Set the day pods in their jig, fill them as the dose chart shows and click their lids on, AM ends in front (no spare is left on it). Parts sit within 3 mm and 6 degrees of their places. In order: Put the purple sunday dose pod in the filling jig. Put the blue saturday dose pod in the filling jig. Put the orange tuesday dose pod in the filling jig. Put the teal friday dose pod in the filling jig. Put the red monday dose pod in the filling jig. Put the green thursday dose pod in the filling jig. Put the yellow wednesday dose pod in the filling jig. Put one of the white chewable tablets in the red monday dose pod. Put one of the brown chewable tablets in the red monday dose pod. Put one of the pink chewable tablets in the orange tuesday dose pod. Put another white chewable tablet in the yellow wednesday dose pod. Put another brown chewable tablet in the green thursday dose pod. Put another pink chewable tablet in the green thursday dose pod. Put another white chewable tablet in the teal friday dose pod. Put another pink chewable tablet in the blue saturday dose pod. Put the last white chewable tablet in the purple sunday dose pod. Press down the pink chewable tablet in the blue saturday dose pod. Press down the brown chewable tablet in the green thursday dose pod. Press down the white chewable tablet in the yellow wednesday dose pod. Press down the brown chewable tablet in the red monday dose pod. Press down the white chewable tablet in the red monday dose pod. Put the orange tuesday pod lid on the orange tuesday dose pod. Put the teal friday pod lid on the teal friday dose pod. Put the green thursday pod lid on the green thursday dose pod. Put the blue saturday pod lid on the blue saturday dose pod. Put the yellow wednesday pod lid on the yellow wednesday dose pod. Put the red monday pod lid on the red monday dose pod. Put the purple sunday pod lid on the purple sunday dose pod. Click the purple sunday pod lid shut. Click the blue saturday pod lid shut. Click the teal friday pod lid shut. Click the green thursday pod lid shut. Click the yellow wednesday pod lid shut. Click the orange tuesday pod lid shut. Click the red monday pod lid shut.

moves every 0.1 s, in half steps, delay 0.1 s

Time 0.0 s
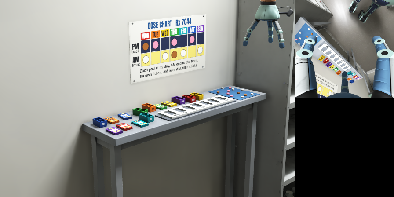C516 R618567679500600499452500413142t500418647i571541647m429541647e679478625

hold
B501501498
B505505494
B510511489
B516516484
B521521478
B525525473
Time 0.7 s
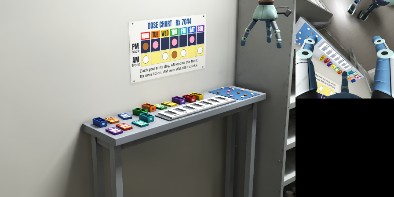C516 R613567679500600499448499415142t500418647i571541647m429541647e671478622

B528528470
B531531467
B534533464
B536535462
B536535462
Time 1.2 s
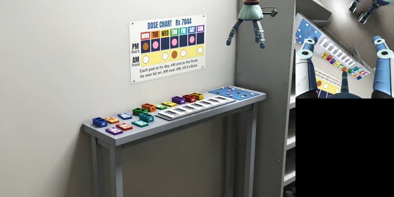C516 R598567682500600499438499422142t500418647i571541647m429541647e647478618

B536535462
B536535462
B534532464
B531530467
B527527470
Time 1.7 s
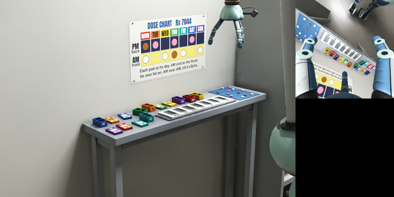C516 R580567687500600499427500431142t500418647i571541647m429541647e621478617

B523523475
B520520479
B515515484
B509510489
B504504495
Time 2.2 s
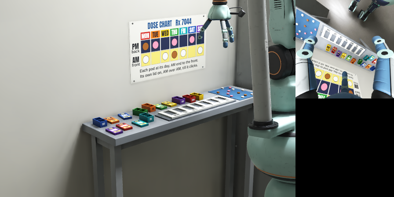C516 R571567691500600499422500437142t500418647i571541647m429541647e608478618

hold
hold
hold
hold
hold
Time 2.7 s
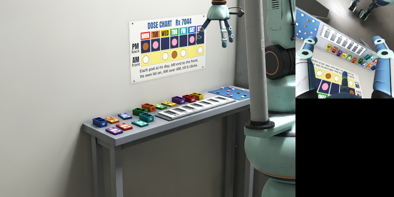C516 R571567692500600499422500438142t500418647i571541647m429541647e608478618

hold
R498506502t500503500i497498500m503498500
R492516503t500512500i490494500m510494500
R484530505500502500500i490494500m510494500
R477544509t500510500i491495500m509495500
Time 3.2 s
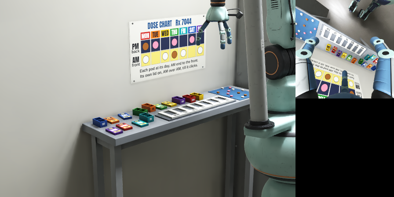C516 R569570692500600499421500438128t500428647i562536647m438536647e606478620

R469560510500502500500t500507499i491495499m509495499
R461574513500504500500t500506500i491495500m509495500
R457582515502506500500t500505500i491495500m510495500
R455586515502504502500t500506500i490494500m510494500
R457584515502504502500t500507500i490494500m510494500
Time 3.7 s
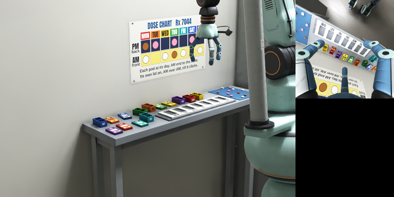C516 R559590696501600499419500441103t500437647i550529647m451529647e598482634

R459580515t500508500i490494500m510494500
R465566512500504502500t500508500i490494500m510494500
R473552508t500508500i490494500m510494500
R484534505502502500500t500508500i489494500m510494500
R490520503t500508500i489494500m511494500
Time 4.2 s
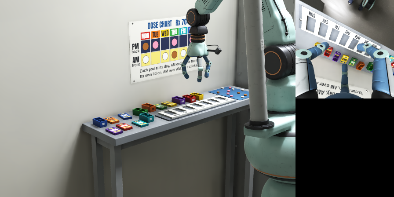C516 R551606699500600499418500443072t500449647i535520647m465520647e589488645

R494508502t500511500i490495500m510495500
Rt500512500i495497500m505497500
R500500500t500512500i497498500m503498500
Rt500509500
Rt500507498i488493496m512493496
